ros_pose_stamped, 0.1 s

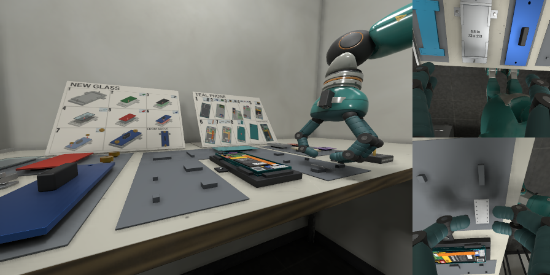R 351 -363 21, 0 26 -97, -100 1 1, 28, tips 0 -23 130, 12 22 131, -12 22 131. L 367 217 214, 0 0 -100, 0 -100 0, 126, tips 0 75 145, 12 -74 147, -12 -74 147. Base. Camera 178 -33 90, 93 -36 -8, -36 -93 0
right_pose: {position: {x: 0.3506, y: -0.3629, z: 0.0211}, orientation: {x: -0.699, y: 0.703, z: 0.094, w: 0.090}}
right_gripper: {position: 0.0283}
right_thumb: {thumb_x: 0.0000, thumb_y: -0.0233, thumb_z: 0.1298}
right_index: {index_x: 0.0115, index_y: 0.0224, index_z: 0.1310}
right_middle: {middle_x: -0.0115, middle_y: 0.0220, middle_z: 0.1309}
left_pose: {position: {x: 0.3669, y: 0.2174, z: 0.2145}, orientation: {x: 1.000, y: 0.000, z: 0.000, w: 0.001}}
left_gripper: {position: 0.1261}
left_thumb: {thumb_x: 0.0000, thumb_y: 0.0751, thumb_z: 0.1454}
left_index: {index_x: 0.0115, index_y: -0.0740, index_z: 0.1466}
left_middle: {middle_x: -0.0115, middle_y: -0.0740, middle_z: 0.1466}
base: {forward: 0.0000, left: 0.0000, turn_left: 0.000}

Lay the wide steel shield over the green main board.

right_pose: {position: {x: 0.3503, y: -0.3622, z: 0.0182}, orientation: {x: -0.699, y: 0.703, z: 0.093, w: 0.090}}
right_thumb: {thumb_x: 0.0000, thumb_y: -0.0234, thumb_z: 0.1298}
right_index: {index_x: 0.0115, index_y: 0.0220, index_z: 0.1309}
right_middle: {middle_x: -0.0115, middle_y: 0.0222, middle_z: 0.1309}
left_pose: {position: {x: 0.3669, y: 0.2170, z: 0.2143}, orientation: {x: 1.000, y: 0.000, z: 0.000, w: 0.000}}
base: {forward: -0.0001, left: 0.0000, turn_left: 0.000}
